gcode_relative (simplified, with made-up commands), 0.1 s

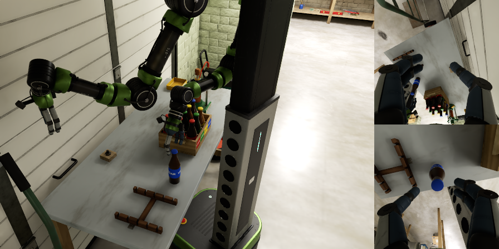R 79 287 207, 0 0 -100, 25 -97 0, 68, tips 0 -43 145, 12 42 147, -12 42 147. L 305 688 412, 0 0 -100, 99 -15 0, 54, tips 0 36 146, 12 -35 147, -12 -35 147. Base. Camera -654 1040 1040, 54 -62 -56, -74 -67 2

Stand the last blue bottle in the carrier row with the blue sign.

T1 G91 G1 X-1.0 Y0.2 Z-22.5 A0.0 B0.0 C0.0 S62.3
T1 M100 (thumb) 0.0 5.3 0.0
T1 M100 (index) 0.0 -5.3 0.0
T1 M100 (middle) 0.0 -5.3 0.0
T2 G91 G1 X0.0 Y0.0 Z0.0 A0.0 B0.0 C0.0 S54.1
